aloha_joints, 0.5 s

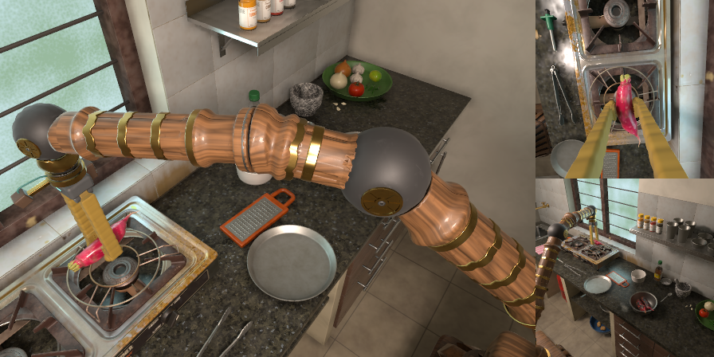R joints -25 47 50 0 83 -68, 1015 462 208, -1 -1 -100, 100 5 -1, 40. Camera 394 653 947, 44 -56 -71, -79 -62 0
[-0.436, 0.829, 0.877, -0.003, 1.447, -1.184, 0.29]

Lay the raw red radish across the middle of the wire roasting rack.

[-0.439, 0.837, 0.867, 0.002, 1.442, -1.182, 0.22]
